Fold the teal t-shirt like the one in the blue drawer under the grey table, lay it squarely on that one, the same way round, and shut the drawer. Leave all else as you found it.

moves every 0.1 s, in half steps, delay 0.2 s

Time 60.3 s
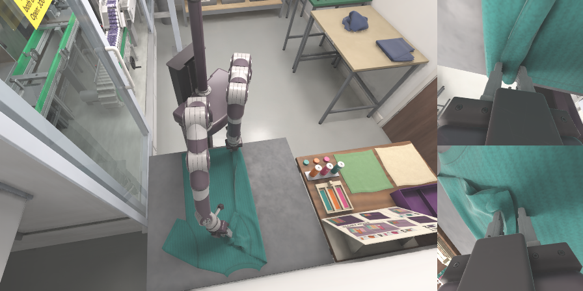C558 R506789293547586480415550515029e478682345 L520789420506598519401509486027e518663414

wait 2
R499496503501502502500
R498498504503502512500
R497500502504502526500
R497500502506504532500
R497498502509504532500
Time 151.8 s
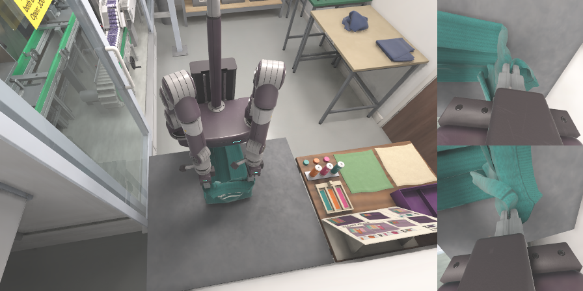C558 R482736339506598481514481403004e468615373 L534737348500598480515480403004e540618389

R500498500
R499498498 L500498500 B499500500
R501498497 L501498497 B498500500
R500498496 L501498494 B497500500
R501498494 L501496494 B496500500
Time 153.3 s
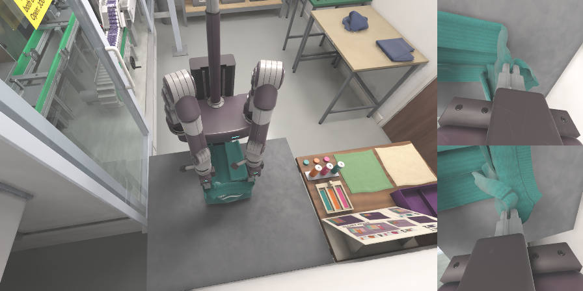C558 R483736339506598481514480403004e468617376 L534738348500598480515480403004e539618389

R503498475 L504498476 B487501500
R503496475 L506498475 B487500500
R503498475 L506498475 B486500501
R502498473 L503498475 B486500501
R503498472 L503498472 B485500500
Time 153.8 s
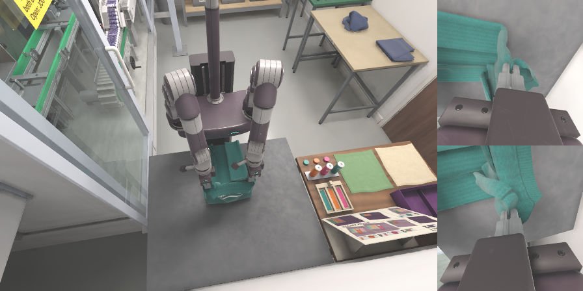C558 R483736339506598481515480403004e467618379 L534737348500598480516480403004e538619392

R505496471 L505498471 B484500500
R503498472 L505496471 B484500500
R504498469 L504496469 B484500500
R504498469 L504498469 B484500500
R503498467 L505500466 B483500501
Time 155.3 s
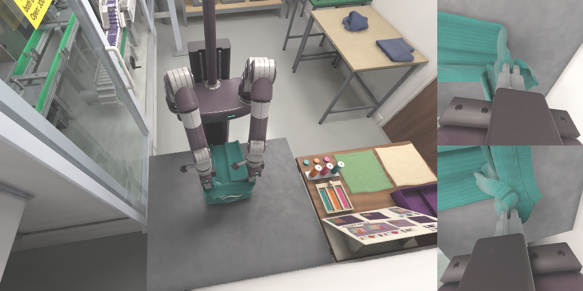C558 R483736338506598481515480403004e465628393 L534737347500598480516480403004e537629405

R504498469 L504496469 B483500501
R503498472 L504496469 B483501501
R503496472 L505498471 B484501500
R505498471 L505498471 B485500500
R505498471 L503498472 B485500500
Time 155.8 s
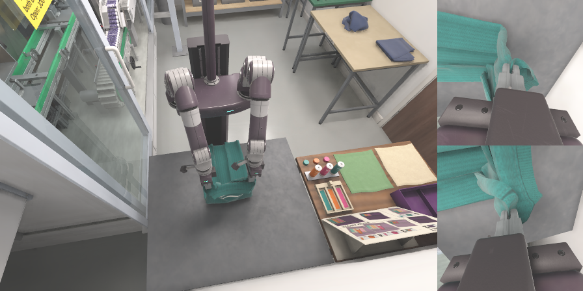C558 R483736338506598481515480403004e465632398 L535737347500598480516480403004e537633410

R503500472 L502498473 B485500501
R503498475 L503496475 B486500501
R502496477 L504498476 B487500500
R502498477 L504498476 B487500500
R504498476 L504498476 B487500500
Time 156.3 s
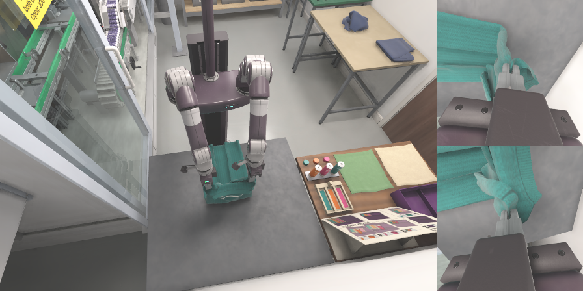C558 R483736338506598481515480403004e464637401 L535737347500598480516480403004e536637413

R503498479 L503498479 B488500500
R503498482 L503498482 B489500500
R503498482 L503498482 B490500500
R503498482 L503496482 B491500500
R502498485 L502498485 B491500501
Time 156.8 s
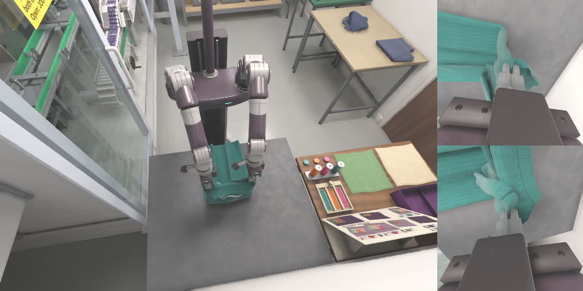C558 R483736338506598481515480403004e464641405 L535737347500598480516480403004e536641416

R501498487 L501498487 B492500501
R501498490 L502498489 B493501500
R502498492 L502496492 B494501500
R504498491 L502498492 B495500500
R501498494 L500498493 B496500500
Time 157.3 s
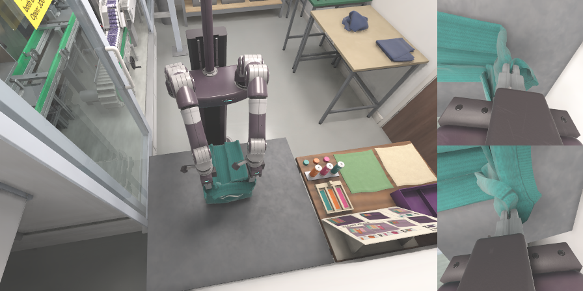C558 R483736338506598481515480403004e464644407 L535737347500598480516480403004e536644419

R500498496 L500498496 B496500500
R501498497 L501498497
R500496500 B499500500
hold
hold
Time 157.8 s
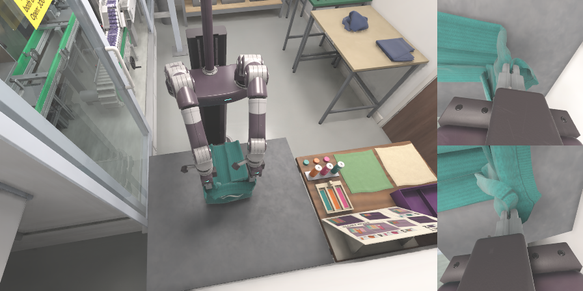C558 R483736338506598481515480403004e463646407 L535737347500598480516480403004e535646419

hold
hold
hold
hold
R495496522 L497496521
R492494540 L493494538
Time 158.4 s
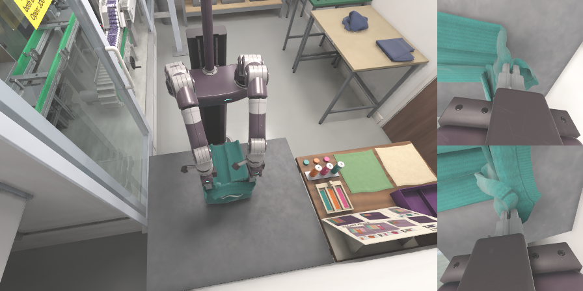C558 R483736338506598481515480403004e463646407 L535737347500598480516480403004e536645419

R491492549 L491490546498502501500
R491492549500502500500 L489490547
R491494546 L490492544
R492498543 L493498542
R492508543 L494508539
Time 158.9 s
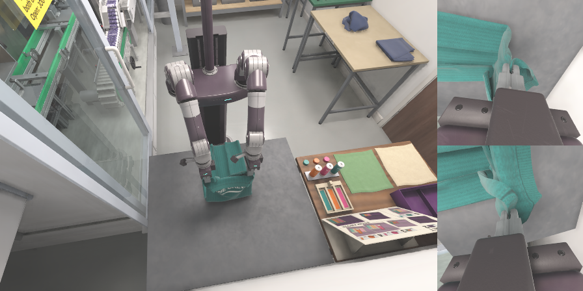C558 R481735348506598480514479403004e462636414 L533736357500598479515479403004e534637426

R493518542 L492518540
R492522540 L492522540
R492522540 L494522539
R494522539 L494522539
R494522539 L495522541
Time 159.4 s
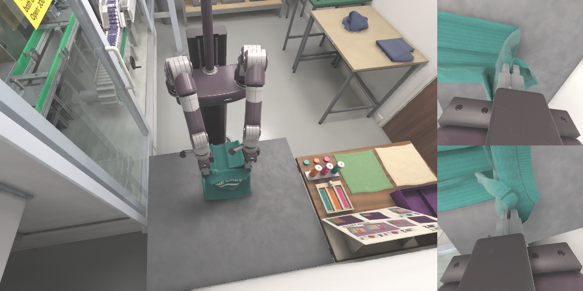C558 R480739359506598480514479403004e462633417 L531740367500598479515479403004e533634429

R494522539 L495522541
R494522539 L494524539
R493526538 L495526536501500502500
R493530538502500499500 L495528536
R494528535 L494528535503500501500
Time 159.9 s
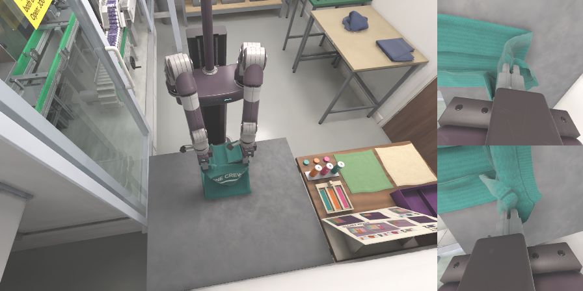C558 R478746369506598480514479403004e463633418 L530747378499598479515480403004e533634430

R494530535503500501500 L494530535
R495528534 L496530535
R494528535501500502500 L496530535503500501500
R495528536503500501500 L495528534
R495530536 L494530535
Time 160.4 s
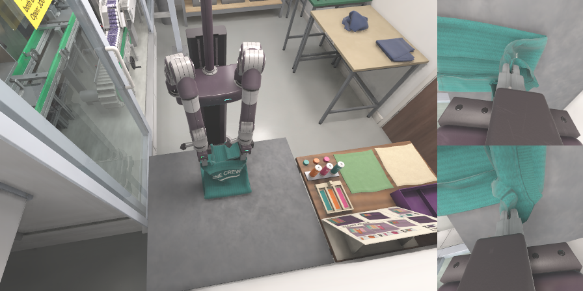C558 R477755378506598482514481403004e464635417 L528756388499598482516482403004e531637429

R494530535503500501500 L494530535502502499500
R494530535 L495530536503500501500
R494530535 L494528535503500501500
R494530535503500501500e505512497 L494530535e492518484
R495530536e509522492 L495530536502500499500e491520486
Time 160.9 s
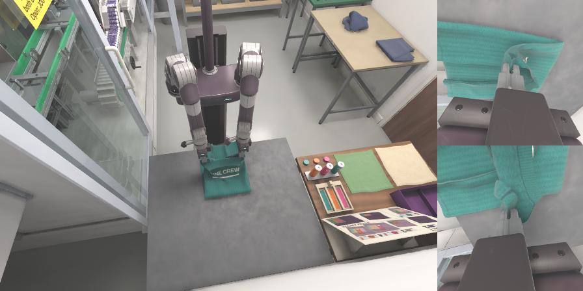C558 R475763387506599484514483402004e466640414 L527764396498599484515484403004e530641427

R495528534503500501500e511522491 L496530535502500499500e491522489
R494528535503500501500e511522491 L496528535503500501500e492522491
R495528536503500501500e511524491 L494528535503500501500e492524491
R495530536503500501500e511526488 L495530536504500500500e489526490
R494530535504500502500 L495530536504500500500e491526489
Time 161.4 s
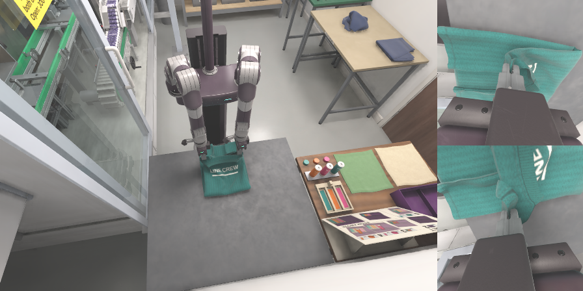C558 R474772396505599487515486402004e469646412 L526772405498599486515486402004e528647424

R494530535504500502500 L495530536503500501500e493528488
R495526534503500501500 L495526534503500501500
R496514524 L497516521
L498504508
R499500503
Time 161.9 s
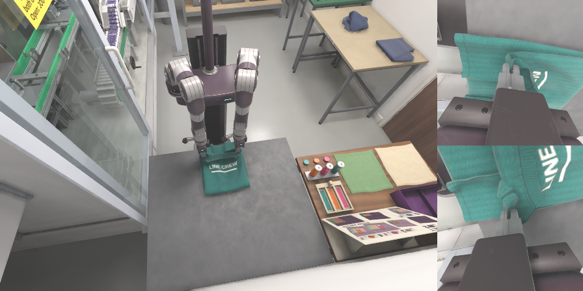C558 R473780404504599490515489402004e472653410 L524780413498599489515490402004e525654421

hold
hold
hold
L500500500
R500500500
hold
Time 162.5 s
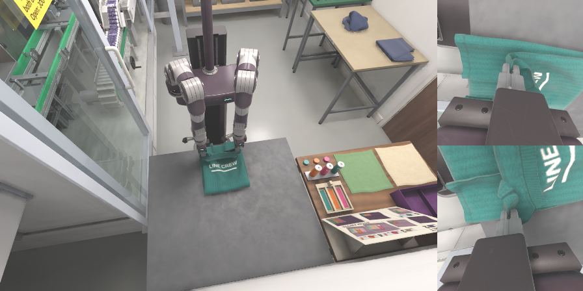C558 R473780405504599490515489402004e472653410 L524781413498599489515490402004e525654421

hold
L501498502
hold
R499500506 L500502504
R496506512503500501500 L500506512502500499500
R495510515 L499510517
R494512516 L499512517503500501500
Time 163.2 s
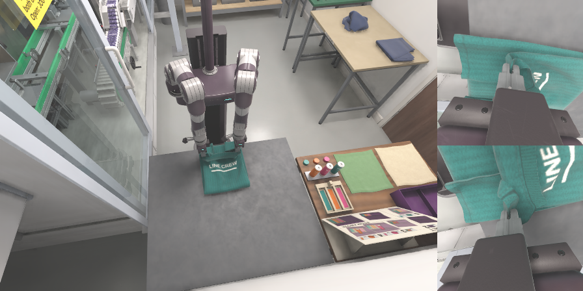C558 R473780405504599490515490402004e472654410 L524781414498599490515490402004e525654421

R494512516501500502500 L501512516
R495510515 L501512516502500499500
R496510517503500501500 L499512517502500499500
R495512518 L499512517
R494512516501500502500 L501512516503500501500
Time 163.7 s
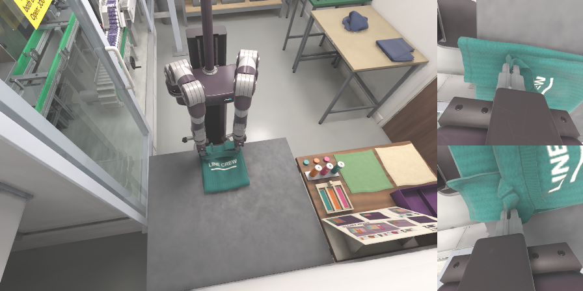C558 R471784409503600492515492401004e472658409 L524785418499600492515492401004e524658420

R495510515501500502500 L502512518
R496508512 L501508516502500499500
hold
R498500504 L499500503
hold
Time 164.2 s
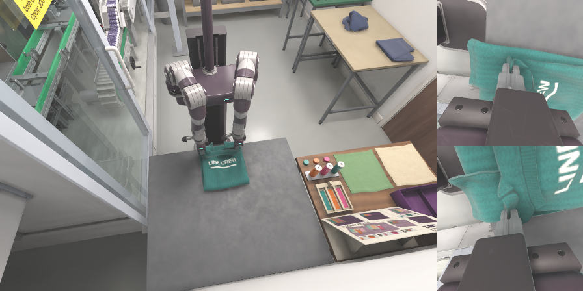C558 R470787412503600494515493401004e473661408 L524788421499600493515493401004e524661419

hold
hold
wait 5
R502484492 L501484490
R504468481 L502468480498500501500
R504462476497500499500 L502462477
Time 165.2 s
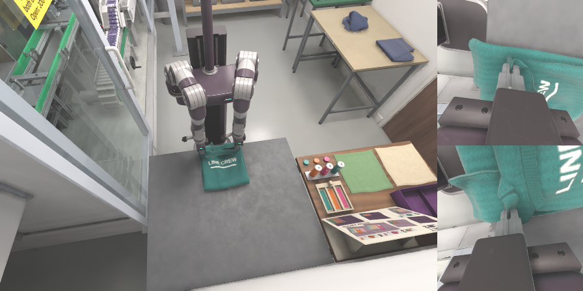C558 R470786411503600493515493401004e473659409 L524786420499600493515493401004e524659420

R504462476 L502462477497500499500
R506462475497500499500 L503462475496500500500
R504462473497500499500 L503464475
R504462473497500499500 L506462475497500499500
R504464476497500499500 L504462473
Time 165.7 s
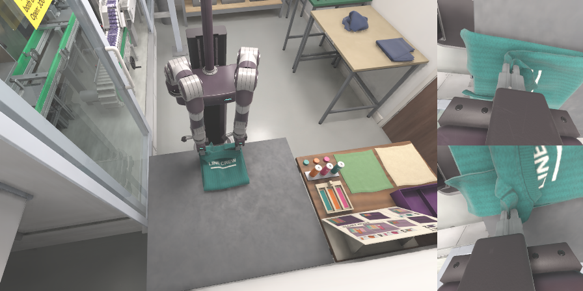C558 R472775403504600491515491402004e470649412 L525776412498600490515491402004e527650423

R504462476497500499500 L504462476497500499500
R504462476497500499500 L504462476
R504462473 L504462476497500499500
R504462473 L506462475
R504462476497500499500e494486506 L504462473497500499500e508476523
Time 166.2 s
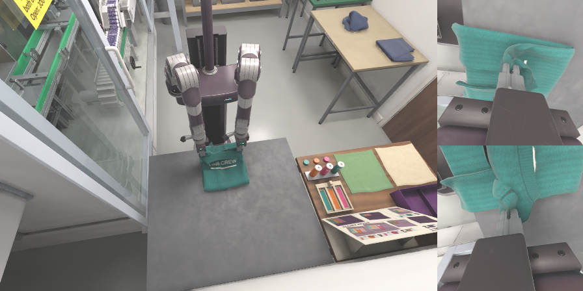C558 R473766397504599489515489402004e467640415 L526767406498599488515489402004e529641427

R504462476e493472511 L504462476e508480523
R504462476 L504460476e508478521
R503464479 L505464478498500501500
R501478487 L503478486
hold
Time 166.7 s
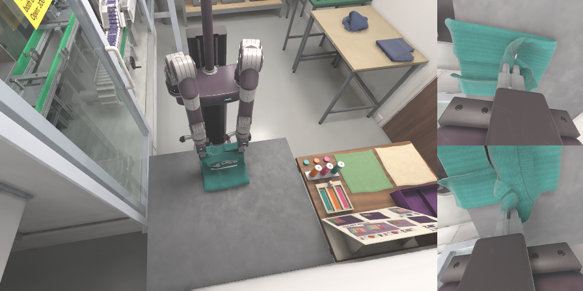C558 R474756390505599488515487402004e464633419 L527757399498599487515487402004e531635432

R500498500
hold
hold
hold
L500498504
hold
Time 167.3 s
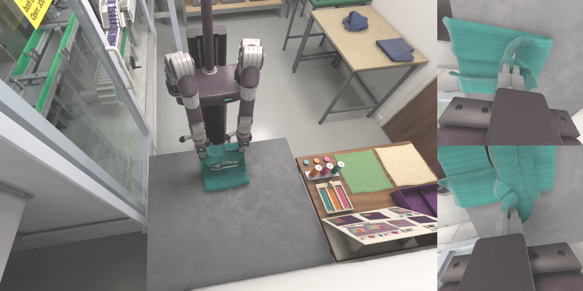C558 R474755389505599488515487402004e464633419 L527756398498599487515487402004e531634433

hold
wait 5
R498490501497500499500 L499490503
R500482500 L500482500499500498500
R500478500 L500478500
R500478500 L499476498
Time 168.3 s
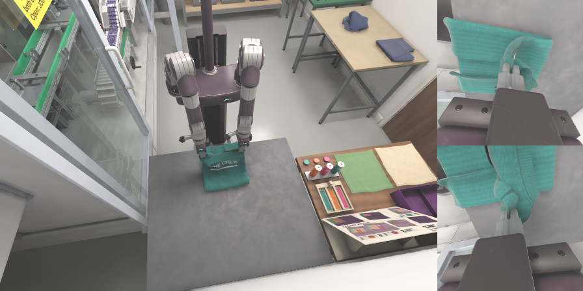C558 R474754389505599487515486402004e463631420 L527755399498599487515487402004e531633434

R500478500 L499478498
R500478500 L500478500
R499478498 L502478499
R500478500 L502478499
R501486502 L500486500
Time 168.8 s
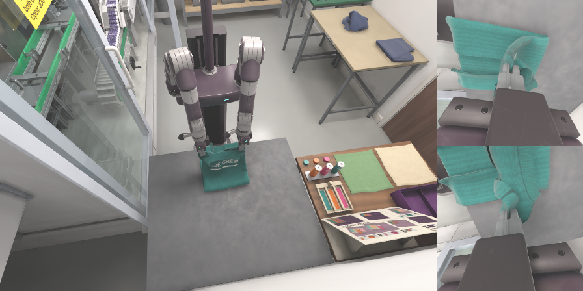C558 R474748389505599487515486402004e462627424 L527749398499599486515487402004e531629437

hold
hold
hold
R498498501
hold
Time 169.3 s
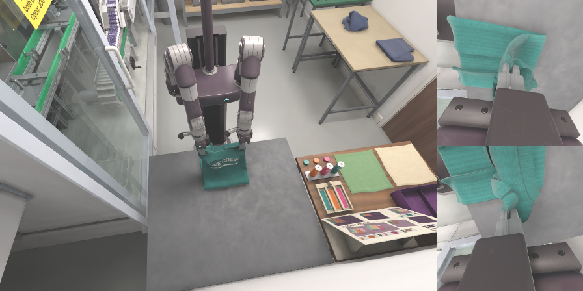C558 R474746388505599487515486402004e462626424 L527747397499599487515487402004e531628438

hold
hold
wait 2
R498492508 L499492510497498499500
R498488515 L498488515
R497500521 L497500521500500500500
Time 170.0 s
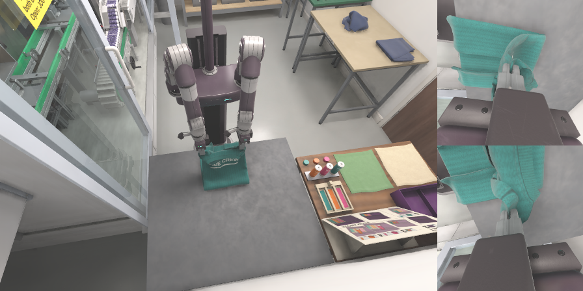C558 R474746389505599487515486402004e461626425 L527747398499599486515487402004e531627439

R496518524 L498516523
R497526521 L497526521
R497528521 L496528519
R497526521502500499500 L497526521503500501500
R496526524 L496526524
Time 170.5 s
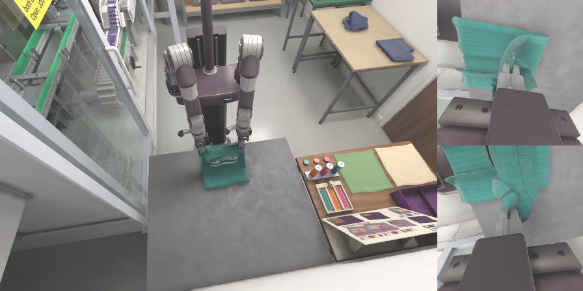C558 R473749393505599487515486402004e463628424 L526750403499599486516486402004e530629438

R495526522 L498526523
R495526522501500502500 L498528523
R497528521 L495528522500500500500
R498528520 L497528521
R496528519 L498528520502500499500
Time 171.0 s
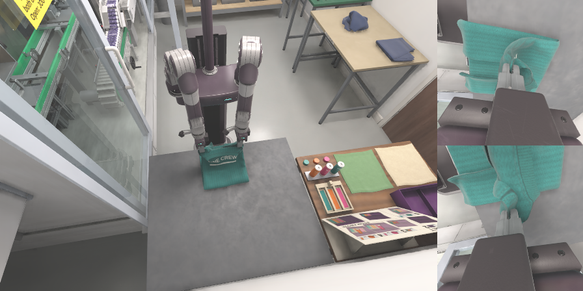C558 R472757399504599489515488402004e465633420 L526758408498599487515488402004e529634434

R497528521502500499500 L498528520
R498526520e510524479 L497526518e498512494
R497528521e508512486 L496526519e492524484
R496528519e511528484 L497528521500500500500
R496528519501500502500e512528485 L498530520
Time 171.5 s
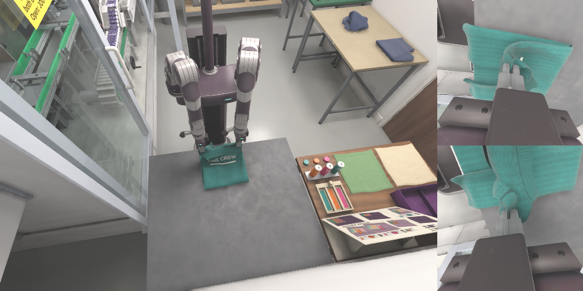C558 R472765404505599490515489402004e468640416 L525766413499599489515489402004e527640431

R497530518e512530485 L497530518500500500500
R497530518e508532486 L497530518502500499500
R497528518502500499500e509530485 L497528518
R497528518 L497528518501500502500
R496530517 L496528517501500502500
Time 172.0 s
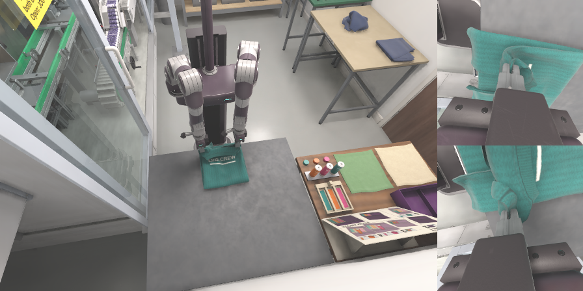C558 R471773408504599490515490402004e471648412 L524774417499599490515490402004e525648427

R496528517501500502500 L498528515
R498516511 L499516510
L500504504
hold
hold
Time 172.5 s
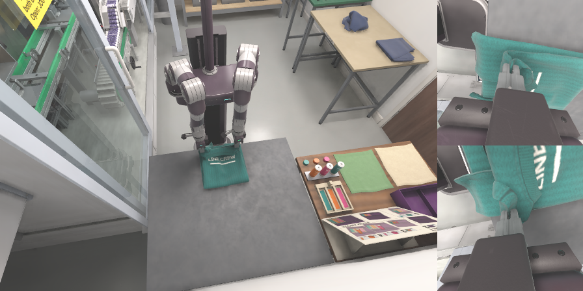C558 R471780412504600492515491401004e472654410 L524781421498600491515491402004e524654425

hold
hold
hold
L500498500
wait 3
R499504506497500499500 L499506506
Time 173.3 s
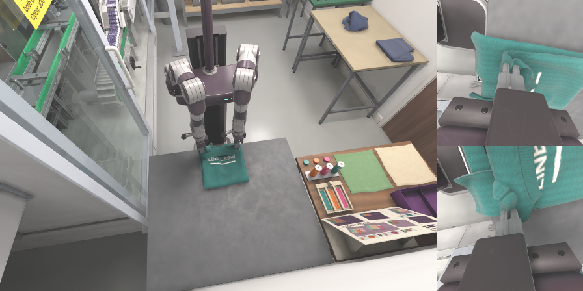C558 R471780412504600492515491401004e472654410 L524781421498600491515491402004e524654425

R498510508 L498512508
R499514510497500499500 L499514510497500499500
R499516510496500498500 L499514510496500500500
R499514510 L499514510
R498512508496500498500 L499514510497500502500
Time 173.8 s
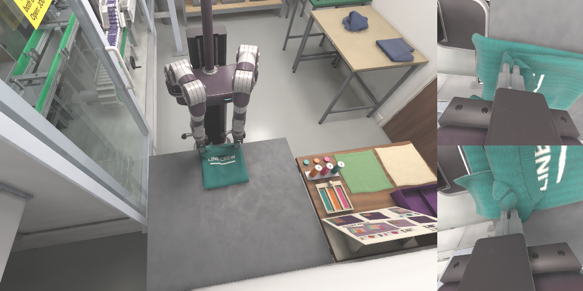C558 R470783413505599490515489402004e474658409 L523784422498599489516490402004e524657424

R498514508 L499514510497500502500
R498514508497500499500 L499512510496500500500
L499508506
hold
R498500504
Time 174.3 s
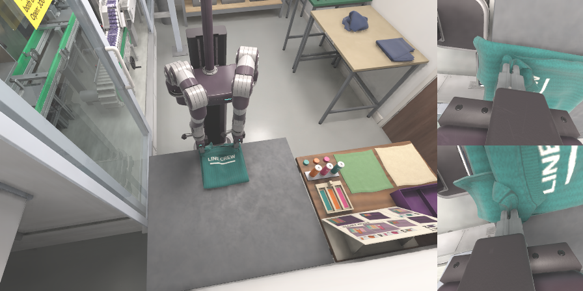C558 R470786415506599487515487402004e474662409 L523787424497599486515487402004e523661423

hold
hold
R499498510500502500536 L499498510500500500536
R499498517 L498498515
R496498519499500498500 L497498518501502502500
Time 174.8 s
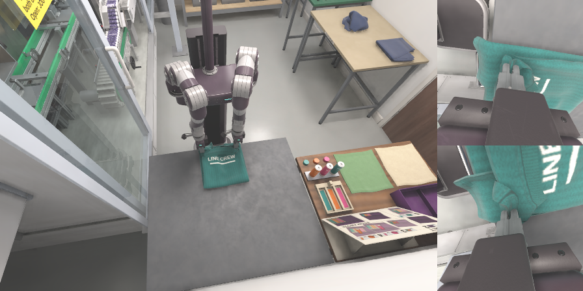C558 R470787415506599487514487402016e475662409 L523787425497599487516487402019e523661423

R497498518 L496498517
R498500511502500499500 L498498511
R499500506
hold
hold
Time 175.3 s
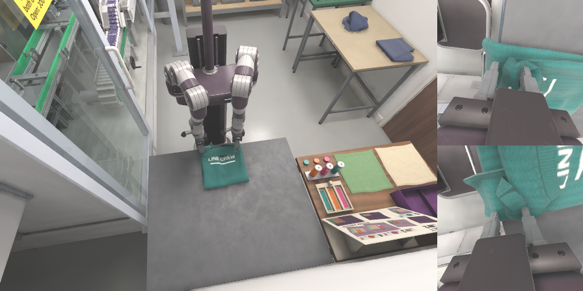C558 R469787419507599488514487402040e475663409 L523787428497599487515488402040e522661424

R501486502 L501486502
R500476500501500502500 L501476502502500499500
R500472500502498503500 L499472503
R500472500504498502500 L498472501503500498500
R500472500 L500474500
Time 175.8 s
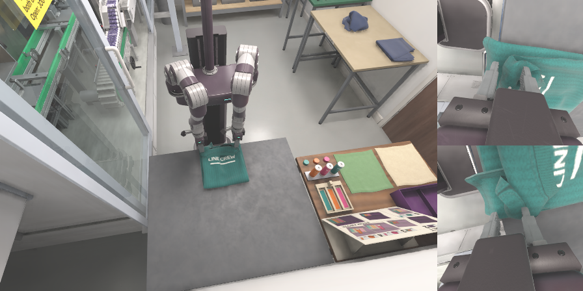C558 R470783419506599489515488402040e475659410 L523783428497599488515488402040e522657425

R502472499503500501500 L500474500504498500500
R501472502504500502500 L500472500
R500474500 L500474500502500499500
R500482500501500502500 L501484502502500499500
hold
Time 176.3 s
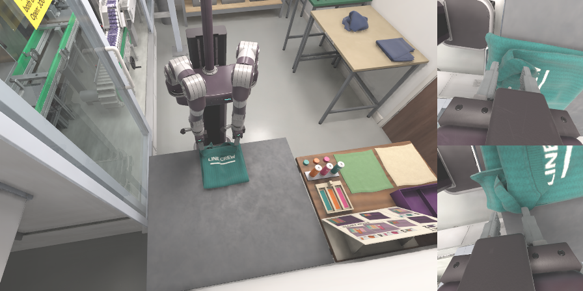C558 R470775418504600491515491402040e473650413 L523776427498600491515491402040e523649428

hold
hold
hold
R508496479501500502466 L498492475502500499466
R513492454504500502500 L500486448504500500500
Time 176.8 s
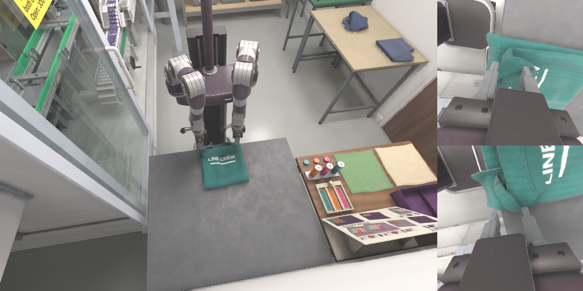C558 R470775418504600492515492402040e473649413 L523776427498600491516492402040e523649428

R516490443506500501500 L500486436504502500500
R514492444504500502500 L500490436506502498500
R515502445504500502500 L501500438506500498500
R516510447507500503500 L500512441506500498500
R516514447507500503500 L500520441504500500500
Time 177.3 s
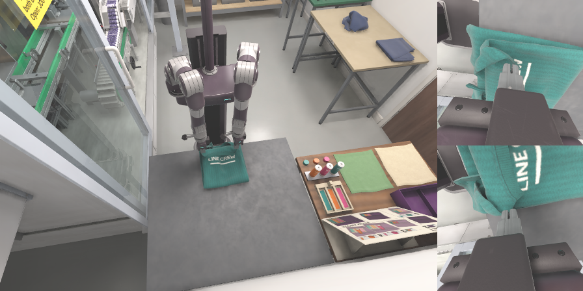C558 R473774404502600496515496401002e471647412 L523774411499600496515497401002e525647425

R516512450504500502500 L502518444504500500500
R510508470 L502510466
R502500492500500500500
R499498503
hold
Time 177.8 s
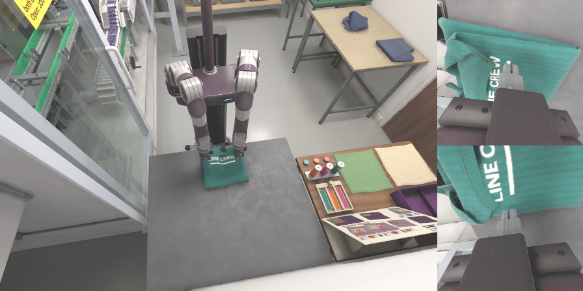C558 R476777393500600500516500401002e471651409 L523778400500600500515500401002e526653420

hold
hold
R500506500 L500510500
R499514503 L499522503
R499518503 L499526503
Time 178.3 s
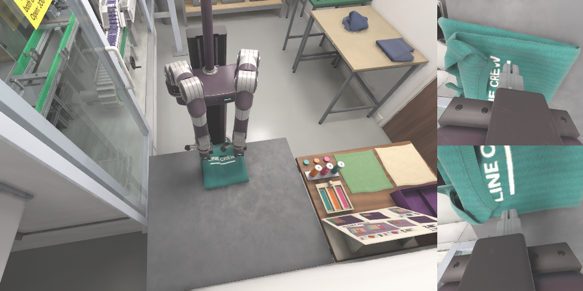C558 R476777394500600500516500401002e471652409 L523778400500600500515500401002e526654420

R501518502 L501524502
R499518503 L501524502
R499518503 L501524502
R499516503 L500524504
R499514506 L499520506
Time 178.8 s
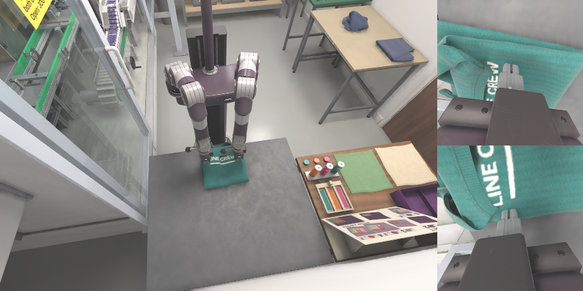C558 R476783394500600500516500401002e472657407 L523786400500600500515500401002e526661418

R497508514500502500500 L498510515
R495502522 L496500524
R496500527 L497496528
R497500528 L497496528
R497500528 L495498529
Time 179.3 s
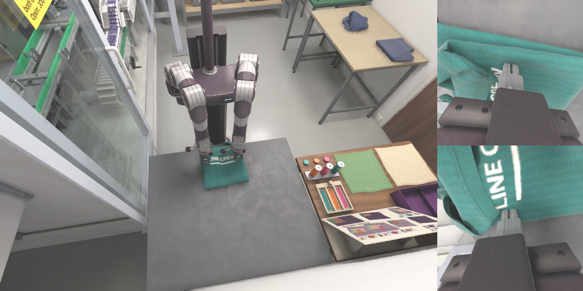C558 R475785397500600500515500401002e473659407 L523788404500600500515500401002e525662418

R496500527 L494496528
R496500527 L496496527
R496498527 L497498528
R496498527 L497498528
R496500527 L496496527
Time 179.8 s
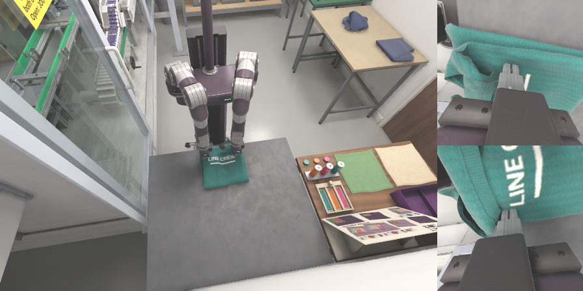C558 R475785404500600500515500401002e474658408 L522788411500600500515500401002e523661419

R496500527 L495496529
R496500527 L496496527
R497500528 L497498528502498499500
R495500529 L497498528
R495500529501500502500 L495498529504500500500
